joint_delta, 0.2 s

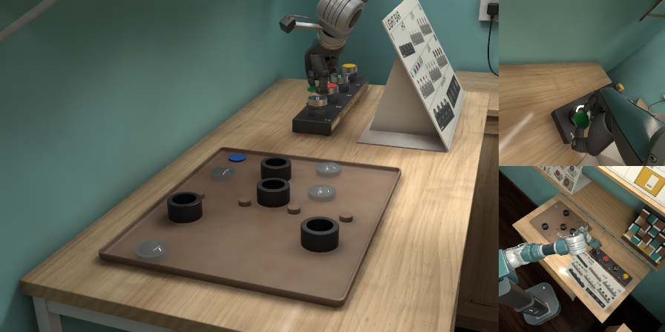R joints 46 129 -99 109 63 -58 131, 34 -660 100, 0 0 -100, -65 -76 0, 19, tips 16 24 107, 17 69 108, 6 45 63, -10 43 56, -22 42 51. Torso joints 777. Base. Camera 1167 64 494, -71 -58 -39, -62 78 -3

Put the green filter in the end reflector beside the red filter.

R503486489453557475521485t500507498i501493498m500500500r500500500l500500500 B500500500
